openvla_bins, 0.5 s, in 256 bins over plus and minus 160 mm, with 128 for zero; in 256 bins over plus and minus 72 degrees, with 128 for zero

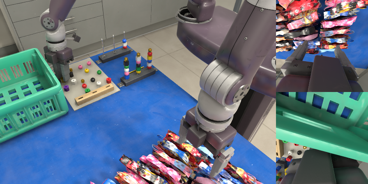R -297 -63 857, -5 80 60, -89 -30 33, 26. L 146 146 517, 0 73 68, -56 -57 61, 94. Base. Camera 566, 0 -73 -68

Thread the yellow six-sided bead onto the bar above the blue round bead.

128 132 132 128 128 128 71 128 128 128 128 128 128 255 128 128 128
